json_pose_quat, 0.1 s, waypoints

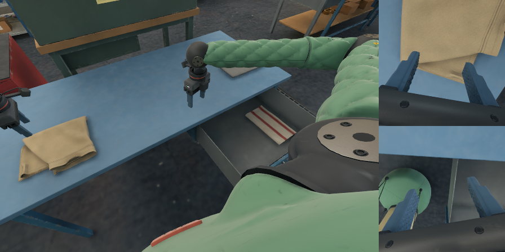R 579 -375 972, -2 1 -100, 27 -96 -2, 71. L 813 262 969, 9 0 -100, -100 1 -9, 63. Base. Head -33 52. Camera 126 -42 1513, 51 -33 -79, -54 -84 0
{"right": {"position": [0.579, -0.375, 0.972], "rotation": [0.008, -0.990, -0.137, 0.009], "gripper": 0.071}, "left": {"position": [0.813, 0.262, 0.969], "rotation": [0.030, -0.702, 0.711, -0.031], "gripper": 0.063}, "base": [0.000, 0.000, 0.000], "head": [-0.575, 0.908]}

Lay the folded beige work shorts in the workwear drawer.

{"right": {"position": [0.601, -0.330, 0.972], "rotation": [0.007, -0.981, -0.193, 0.010]}, "left": {"position": [0.822, 0.268, 0.965], "rotation": [0.025, -0.703, 0.711, -0.025]}, "head": [-0.567, 0.908]}
